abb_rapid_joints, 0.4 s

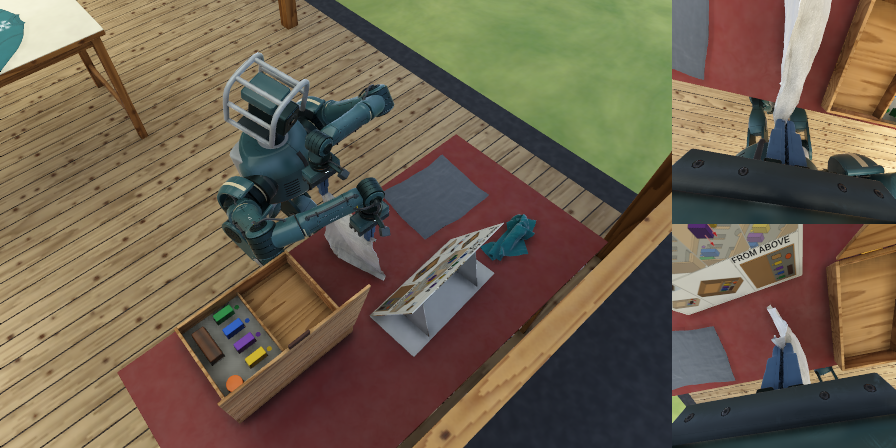R joints 128 30 -103 85 122 -99 -106, 459 -140 283, 0 0 -100, -35 -94 -1, 2. L joints 127 2 -77 94 -52 99 80, 261 -72 305, 0 0 -100, -34 -94 -1, 2. Torso joints 288. Base. Camera 803 -847 1485, -31 48 -82, 86 50 -3
T_ROB_R: MoveAbsJ [128.0,30.4,-103.1,85.3,121.8,-99.3,-105.7], vmax, fine, tool0;
T_ROB_R: g_MoveTo 2.1;
T_ROB_L: MoveAbsJ [126.9,1.8,-76.7,94.1,-51.8,99.4,80.0], vmax, fine, tool0;
T_ROB_L: g_MoveTo 1.6;
Set_torso [287.6];
Set_base [0.0,0.0,0.0];

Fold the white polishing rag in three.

T_ROB_R: MoveAbsJ [130.4,34.9,-102.5,86.5,122.2,-103.1,-107.7], vmax, fine, tool0;
T_ROB_R: g_MoveTo 0.1;
T_ROB_L: MoveAbsJ [129.8,-4.5,-75.4,86.3,-50.6,100.9,79.9], vmax, fine, tool0;
T_ROB_L: g_MoveTo 0.0;
Set_torso [288.5];
Set_base [0.1,0.0,0.0];
